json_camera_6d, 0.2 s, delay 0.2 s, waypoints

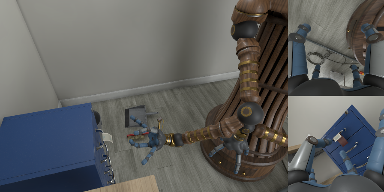R -50 217 1029, -89 -15 -43, -39 74 55, 45, tips 0 -32 179, 146 0 157, 0 33 179, -146 0 157. L 514 352 1194, -1 72 69, -6 -69 72, 195, tips 0 110 179, 110 0 179, 0 -110 179, -110 0 179. Camera 1502, -1 -73 -68
{"right": {"position": [-0.050, 0.217, 1.029], "rotation": [-0.235, -0.655, 0.718, -0.387, 0.741, 0.549], "gripper": 0.045, "thumb": [0.000, -0.032, 0.179], "index": [0.146, 0.000, 0.157], "middle": [0.000, 0.033, 0.179], "ring": [-0.146, 0.000, 0.157]}, "left": {"position": [0.514, 0.352, 1.194], "rotation": [-0.998, 0.036, -0.055, -0.065, -0.694, 0.717], "gripper": 0.195, "thumb": [0.000, 0.110, 0.179], "index": [0.110, 0.000, 0.179], "middle": [0.000, -0.110, 0.179], "ring": [-0.110, 0.000, 0.179]}}

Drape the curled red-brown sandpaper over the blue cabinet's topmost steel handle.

{"done": true}
